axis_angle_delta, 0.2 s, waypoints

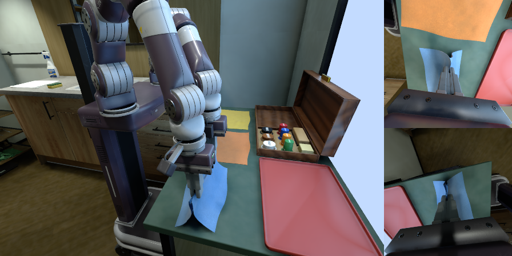R 374 -376 91, 8 -2 -100, -99 6 -9, 3. L 384 -207 91, 7 0 -100, 100 -6 7, 2. Base. Camera 461 -695 431, -25 86 -45, 97 26 -4

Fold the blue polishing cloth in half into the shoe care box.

right position: -0.1 0.0 2.2; rotation: 0.10 -0.99 0.01 2.0; gripper: 0.5
left position: 0.0 0.0 2.2; rotation: 0.09 -1.00 -0.02 1.9; gripper: 0.0
base: 0.0 0.0 0.0
